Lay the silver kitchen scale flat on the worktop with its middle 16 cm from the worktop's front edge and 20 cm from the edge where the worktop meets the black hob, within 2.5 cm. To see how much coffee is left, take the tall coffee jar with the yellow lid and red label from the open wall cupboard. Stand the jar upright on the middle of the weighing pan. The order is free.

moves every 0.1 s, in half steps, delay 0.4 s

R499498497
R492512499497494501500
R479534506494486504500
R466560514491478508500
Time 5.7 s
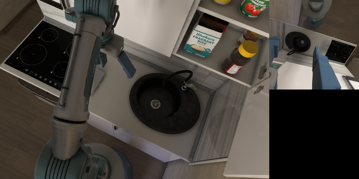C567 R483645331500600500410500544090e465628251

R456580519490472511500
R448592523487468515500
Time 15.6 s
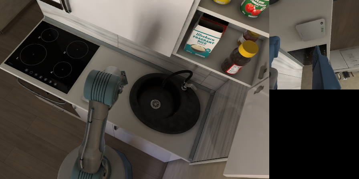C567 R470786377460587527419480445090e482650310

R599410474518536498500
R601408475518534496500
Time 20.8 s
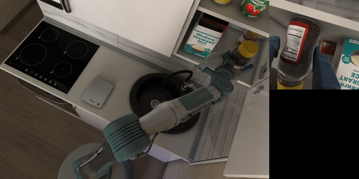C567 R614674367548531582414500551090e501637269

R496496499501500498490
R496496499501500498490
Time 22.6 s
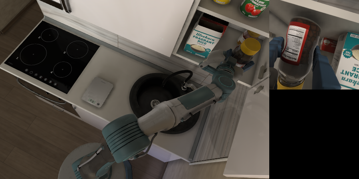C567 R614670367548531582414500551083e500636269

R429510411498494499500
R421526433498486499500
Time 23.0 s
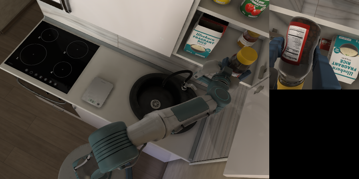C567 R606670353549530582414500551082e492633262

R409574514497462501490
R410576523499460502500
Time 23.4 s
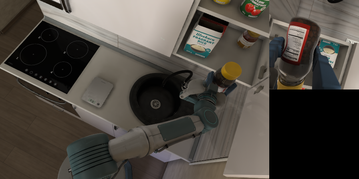C567 R589677342539530587409501541082e480629255

R410574524498460499500
R408576524498460499500
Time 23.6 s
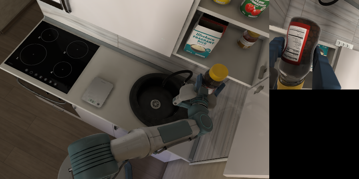C567 R581685344527531591404500528081e480629255

R407576526498460499500
R410576524500460500500
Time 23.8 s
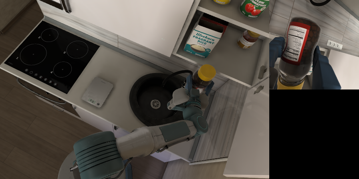C567 R574691346517530594402500518081e483630256

R410576524500460500500
R410576523500462500500
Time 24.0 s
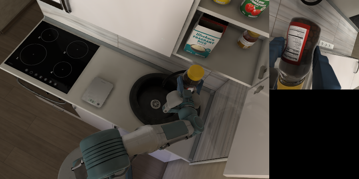C567 R563701350501531595400501501081e487631258

R410576523498460499500
R410576523500460500500
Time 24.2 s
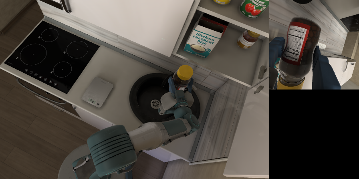C567 R556707352491531595400501490081e491632260

R410576523500460500500
R413576521500460500500
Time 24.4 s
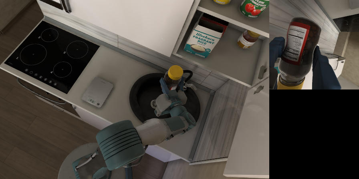C567 R546717355475531592404501473081e497634264

R413576521500460500500
R413576521500460500500
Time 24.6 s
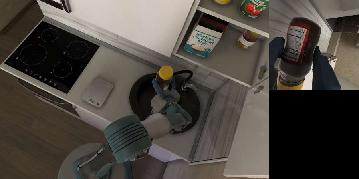C567 R537725358462531587408500460081e501637269

R415576522500462500500
R415576522501462498500
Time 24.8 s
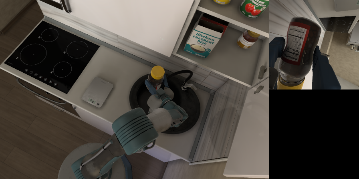C567 R530732360453531583413500451081e507641274

R416576523501462498500
R417576521501462498500
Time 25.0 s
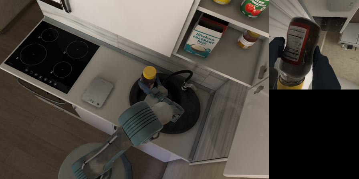C567 R522740363442531575421500439081e511645281

R419576521500462500500
R419576521500462500500
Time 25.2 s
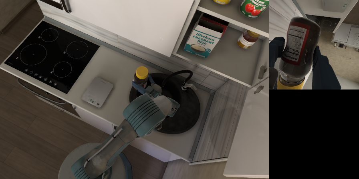C567 R511750366430531564433500426081e514651289

R421576522501462498500
R423574523501462498500
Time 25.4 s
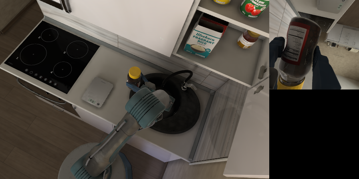C567 R503758369421531553444500417081e516657297

R423572523503462499500
R425574521503464499500
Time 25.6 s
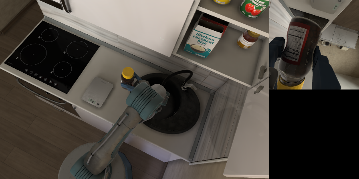C567 R495767371414531541456499410081e517664306

R425574521502464501500
R427574522500464500500
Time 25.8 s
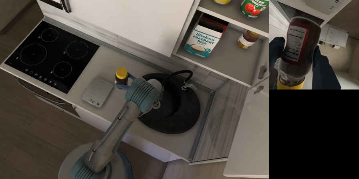C567 R487775374409531529470499405081e516672315

R427574522503464499500
R431576523503464499500
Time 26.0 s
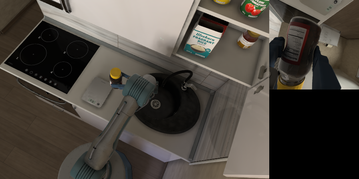C567 R481781376407531519480499402081e513680323

R434580520502466501500
R446580516502472501500
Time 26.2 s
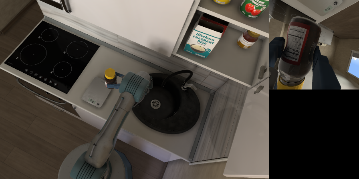C567 R471791380405531502497499400081e509689331

R461576510502482501500
R475570506503488499500
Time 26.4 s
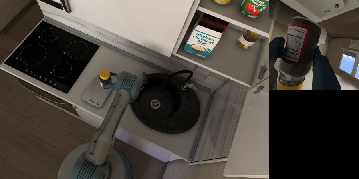C567 R466797382405531492508499400081e504699337

R484568503503492499500
R491560501502496501500
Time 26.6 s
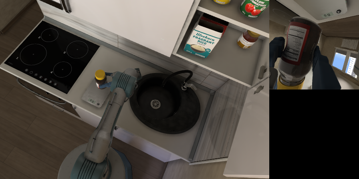C567 R459806384407531479521499402081e498711343

R496552499
R501534498
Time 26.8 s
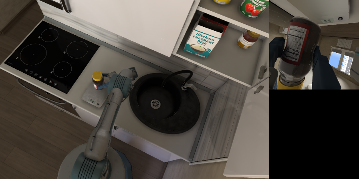C567 R454815386409531472529499404081e494722346

R501514498
hold
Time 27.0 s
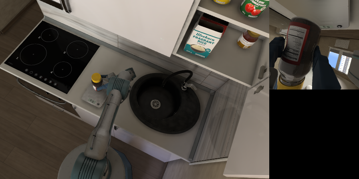C567 R452824387411532468534498406081e492731347

hold
R501494496504500501500
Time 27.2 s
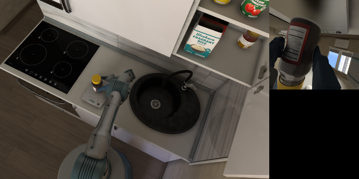C567 R451830387411531468534498406081e491738347

hold
hold
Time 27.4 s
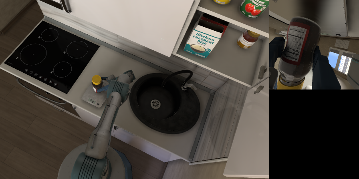C567 R451831387410531468533498406081e491740346

hold
hold
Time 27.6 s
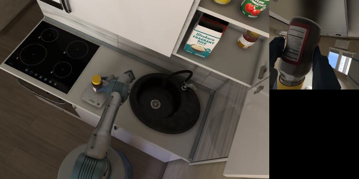C567 R451831387411531468533499406081e491740346

hold
R504494495
R504492493
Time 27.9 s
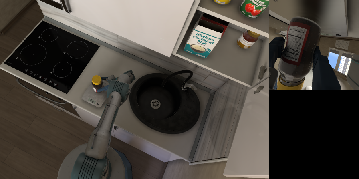C567 R451831387410531468533500406081e491740346

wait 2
R501496498
hold
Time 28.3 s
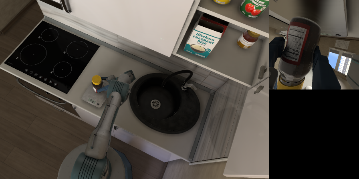C567 R451831387410531468533500406081e491740346

R499496497
R495498496
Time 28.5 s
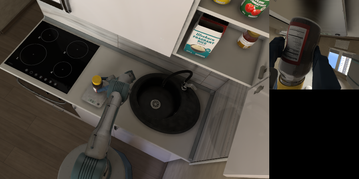C567 R452831386410531468533500406081e491739346

R491498495
R492502493
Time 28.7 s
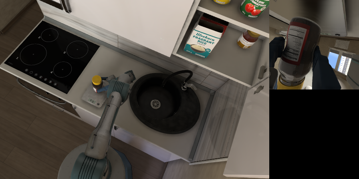C567 R452831387410531468533500406081e491739346

R496504494
R499506496
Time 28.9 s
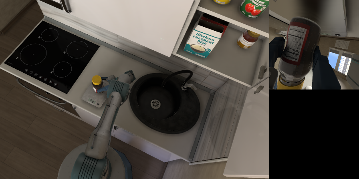C567 R451831387410531468533500406081e491740346

R501506498
R501508498
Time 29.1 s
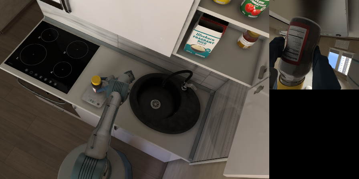C567 R450831386410531468533500406081e491740346

R501508496
R501506496
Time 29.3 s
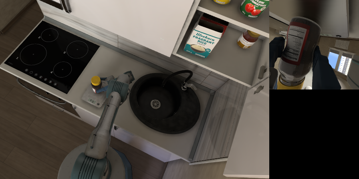C567 R450832386410531468533500406081e491740346

R501494496
hold
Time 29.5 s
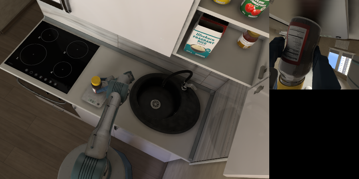C567 R450834386410531468533500406081e490742346

hold
hold
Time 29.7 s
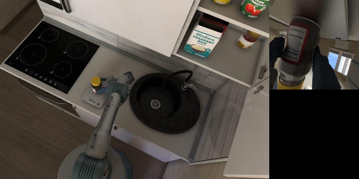C567 R450834386410531469533501406081e490743346

hold
hold
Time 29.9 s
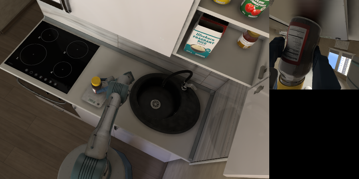C567 R450834386410531469533500406081e490743346

R501496498500500500510
hold
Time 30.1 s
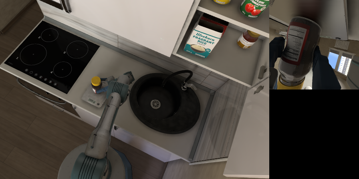C567 R450834386410531468533500406081e490743346

hold
hold
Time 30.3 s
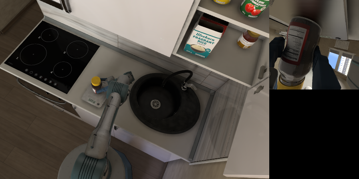C567 R450834386410531468533500406081e490743346

R505498497
R520496498
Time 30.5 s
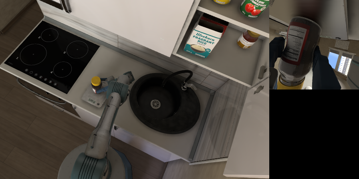C567 R450834386410531468533499406082e490743346

R537494502
R555488512
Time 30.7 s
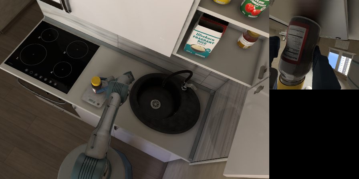C567 R450834386410531468533500406090e490743346

R569478521
R576456525
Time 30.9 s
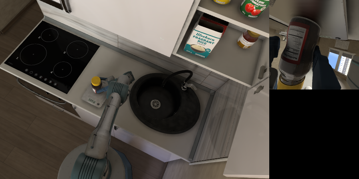C567 R451834386410531468533500406090e491743346

R574436525
R563420519
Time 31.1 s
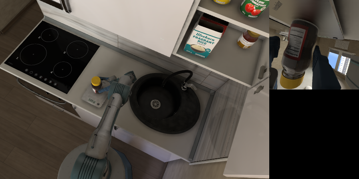C567 R455834387410531468533500406090e492744345

R548418514
R535430510
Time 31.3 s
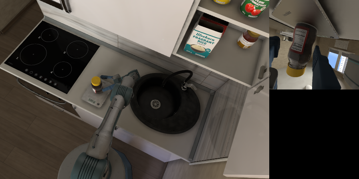C567 R463831390410531468533500406090e496747344

R521454505
R511476499
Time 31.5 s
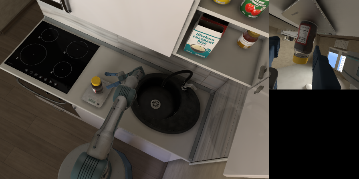C567 R469826392410531468533500406090e499747343

hold
hold
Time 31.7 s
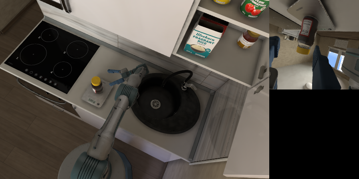C567 R474817394410532469533500406090e502743342

hold
hold
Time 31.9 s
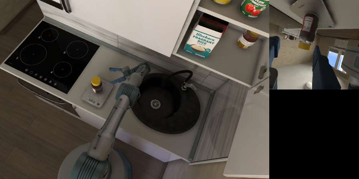C567 R477813395411532468533500406090e503740342

R497496497
R495496496
hold
